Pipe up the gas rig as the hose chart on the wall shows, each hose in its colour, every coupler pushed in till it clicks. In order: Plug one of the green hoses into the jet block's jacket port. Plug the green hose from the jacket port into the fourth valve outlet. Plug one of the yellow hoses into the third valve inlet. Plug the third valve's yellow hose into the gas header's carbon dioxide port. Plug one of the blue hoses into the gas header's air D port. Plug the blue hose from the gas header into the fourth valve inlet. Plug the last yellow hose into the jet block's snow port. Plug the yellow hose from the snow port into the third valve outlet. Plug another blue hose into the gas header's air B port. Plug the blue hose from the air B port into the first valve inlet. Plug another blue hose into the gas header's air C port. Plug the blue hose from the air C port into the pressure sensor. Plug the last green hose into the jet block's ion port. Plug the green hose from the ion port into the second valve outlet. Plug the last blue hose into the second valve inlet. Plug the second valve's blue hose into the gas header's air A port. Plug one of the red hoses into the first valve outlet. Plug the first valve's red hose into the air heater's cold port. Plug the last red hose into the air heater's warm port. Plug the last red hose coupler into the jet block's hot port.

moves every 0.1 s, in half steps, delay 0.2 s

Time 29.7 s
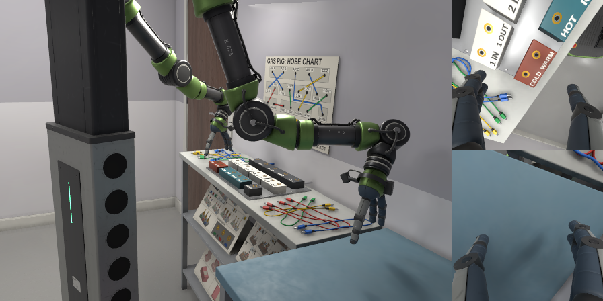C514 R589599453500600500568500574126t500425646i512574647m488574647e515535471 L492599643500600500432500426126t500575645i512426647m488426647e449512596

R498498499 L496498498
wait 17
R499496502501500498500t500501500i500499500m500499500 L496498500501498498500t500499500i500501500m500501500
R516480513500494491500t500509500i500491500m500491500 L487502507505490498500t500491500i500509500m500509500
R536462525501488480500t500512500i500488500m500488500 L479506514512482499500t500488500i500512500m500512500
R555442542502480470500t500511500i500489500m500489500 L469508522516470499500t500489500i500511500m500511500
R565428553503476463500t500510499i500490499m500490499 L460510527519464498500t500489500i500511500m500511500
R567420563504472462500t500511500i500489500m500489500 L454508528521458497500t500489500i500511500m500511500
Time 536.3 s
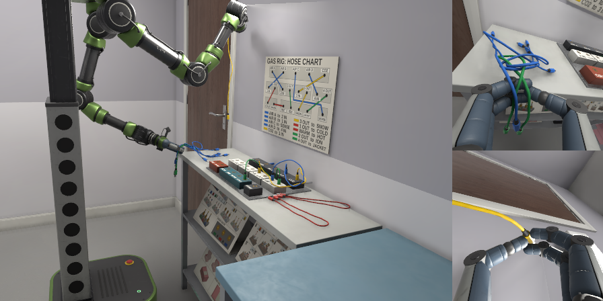C514 R508447719491475596465410473000t500492630i512512632m488500628e462514633 L447612686589540522532481407000t500504629i512498631m488497630e316551692

hold
hold
hold
hold
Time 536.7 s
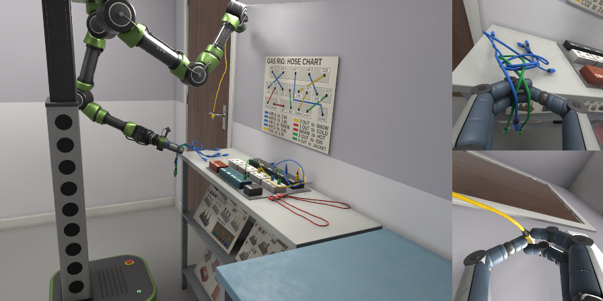C514 R508447719491475596465410473000t500492630i512512632m488500628e462514633 L447612686589540522532481407000t500504629i512498631m488497630e316551692

hold
hold
hold
hold
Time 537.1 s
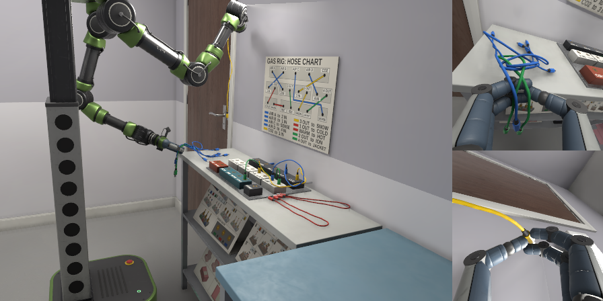C514 R508447719491475596465410473000t500492630i512512632m488500628e462514633 L447612686589540522532481407000t500504629i512498631m488497630e316551692

hold
hold
hold
hold
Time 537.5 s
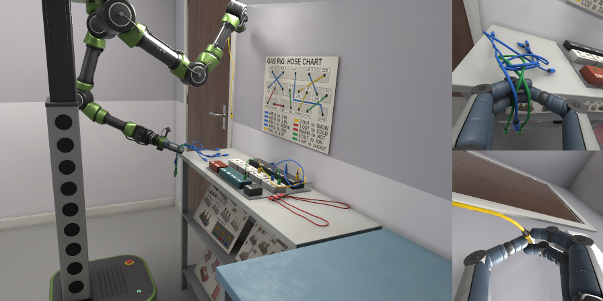C514 R508447719491475596465410473000t500492630i512512632m488500628e462514633 L447612686589540522532481407000t500504629i512498631m488497630e316551692

hold
hold
hold
hold
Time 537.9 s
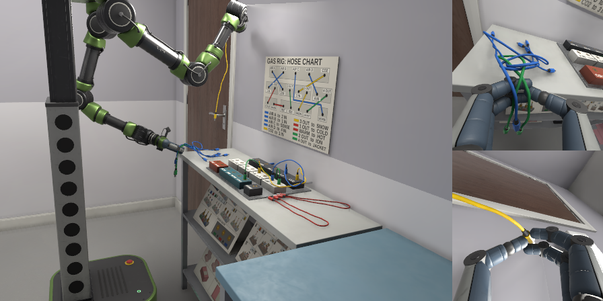C514 R508447719491475596465410473000t500492630i512512632m488500628e462514633 L447612686589540522532481407000t500504629i512498631m488497630e316551692

hold
hold
hold
hold
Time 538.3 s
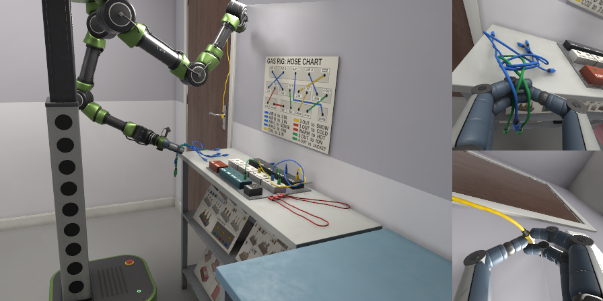C514 R508447719491475596465410473000t500492630i512512632m488500628e462514633 L447612686589540522532481407000t500504629i512498631m488497630e316551692

hold
hold
hold
hold
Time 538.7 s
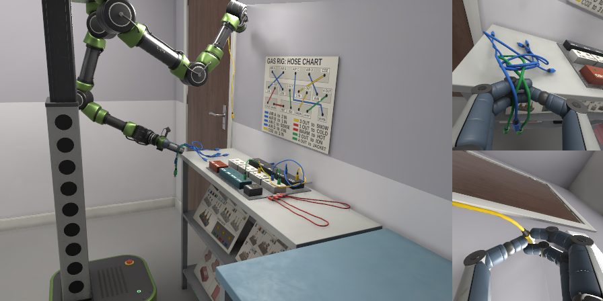C514 R508447719491475596465410473000t500492630i512512632m488500628e462514633 L447612686589540522532481407000t500504629i512498631m488497630e316551692

hold
hold
hold
hold
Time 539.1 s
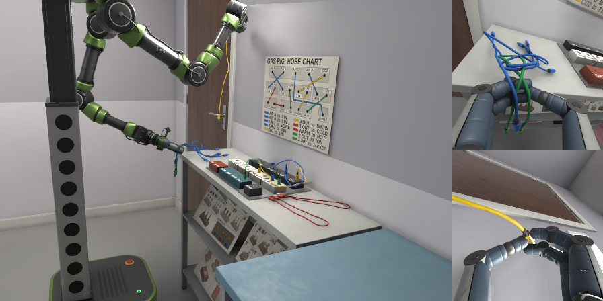C514 R508447719491475596465410473000t500492630i512512632m488500628e462514633 L447612686589540522532481407000t500504629i512498631m488497630e316551692

hold
hold
hold
hold
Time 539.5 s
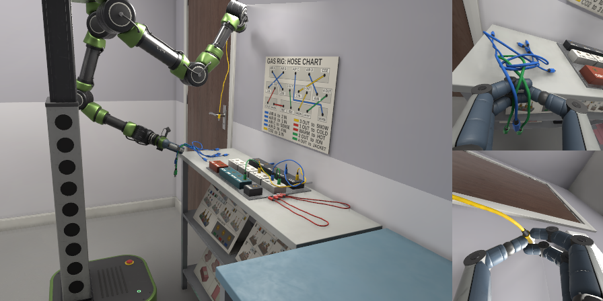C514 R508447719491475596465410473000t500492630i512512632m488500628e462514633 L447612686589540522532481407000t500504629i512498631m488497630e316551692

hold
hold
hold
hold
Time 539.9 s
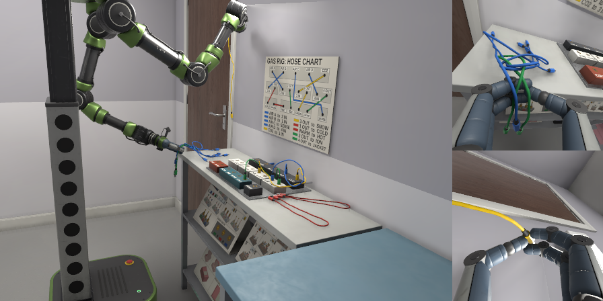C514 R508447719491475596465410473000t500492630i512512632m488500628e462514633 L447612686589540522532481407000t500504629i512498631m488497630e316551692

hold
hold
hold
hold
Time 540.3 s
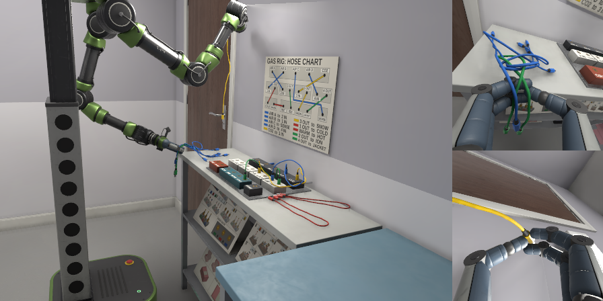C514 R508447719491475596465410473000t500492630i512512632m488500628e462514633 L447612686589540522532481407000t500504629i512498631m488497630e316551692

hold
hold
hold
hold
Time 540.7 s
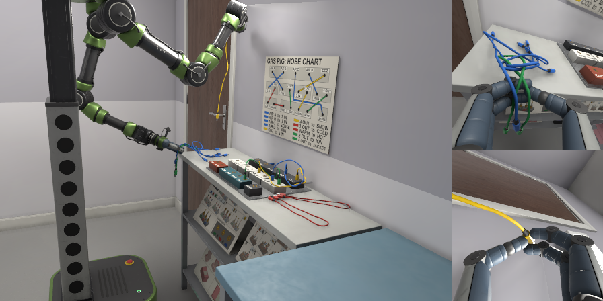C514 R508447719491475596465410473000t500492630i512512632m488500628e462514633 L447612686589540522532481407000t500504629i512498631m488497630e316551692

hold
hold
hold
hold
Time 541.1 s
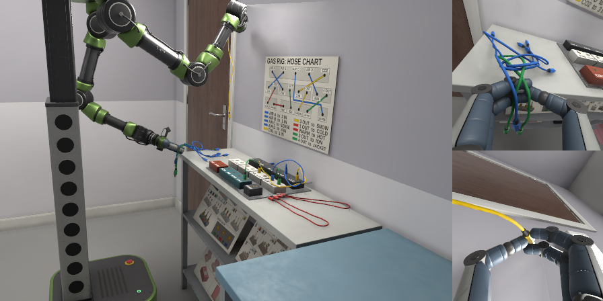C514 R508447719491475596465410473000t500492630i512512632m488500628e462514633 L447612686589540522532481407000t500504629i512498631m488497630e316551692

hold
hold
hold
hold
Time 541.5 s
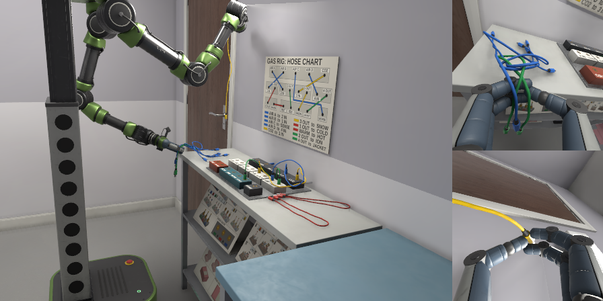C514 R508447719491475596465410473000t500492630i512512632m488500628e462514633 L447612686589540522532481407000t500504629i512498631m488497630e316551692

hold
hold
hold
hold
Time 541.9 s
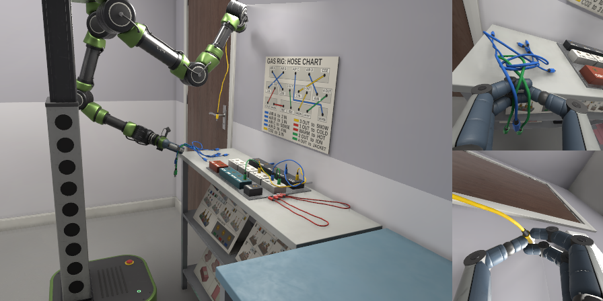C514 R508447719491475596465410473000t500492630i512512632m488500628e462514633 L447612686589540522532481407000t500504629i512498631m488497630e316551692

hold
hold
hold
hold
